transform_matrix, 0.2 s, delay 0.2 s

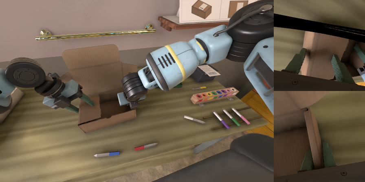R 535 -82 22, 41 1 -91, 4 -100 1, 16. L 525 119 81, 1 -36 -93, 2 -93 36, 60. Base. Head -17 46. Camera 225 -24 430, 67 -20 -72, -29 -96 0
right matrix: 0.909 0.035 0.415 0.535 0.035 -0.999 0.009 -0.082 0.415 0.007 -0.910 0.022; gripper: 0.016
left matrix: 1.000 0.018 0.008 0.525 0.020 -0.933 -0.360 0.119 0.001 0.360 -0.933 0.081; gripper: 0.060
base: 0.000 0.000 0.000
head: -0.298 0.801

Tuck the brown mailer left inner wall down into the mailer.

right matrix: 0.903 0.028 0.429 0.538 0.031 -1.000 -0.001 -0.082 0.428 0.014 -0.904 0.013
left matrix: 0.999 0.020 0.047 0.527 0.026 -0.991 -0.134 0.118 0.043 0.135 -0.990 0.068; gripper: 0.056
